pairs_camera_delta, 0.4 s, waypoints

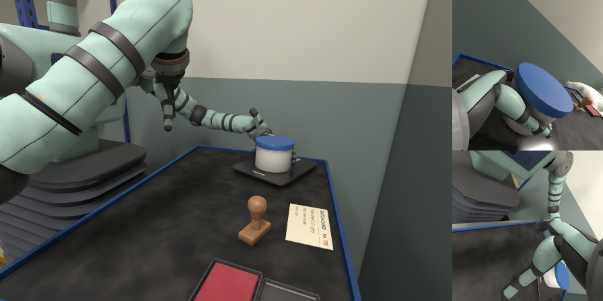R -111 -52 462, 3 95 32, -22 -30 93, 81, tips 13 -27 93, 18 105 94, 4 106 95. L 132 13 679, -35 50 -79, -94 -23 27, 81, tips 12 14 102, 19 -97 99, 5 -98 103. Camera 269, 2 -95 -31

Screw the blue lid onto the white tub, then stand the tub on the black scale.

R: position x=+0 y=+0 z=+0 thumb thumb_x=+0 thumb_y=+0 thumb_z=+0 index index_x=+0 index_y=+0 index_z=+0 | L: position x=+0 y=+0 z=+0 rotation rx=+0.2 ry=-0.1 rz=+0.4 thumb thumb_x=+1 thumb_y=+15 thumb_z=-9 index index_x=-2 index_y=-14 index_z=-10 middle middle_x=-1 middle_y=-10 middle_z=-10
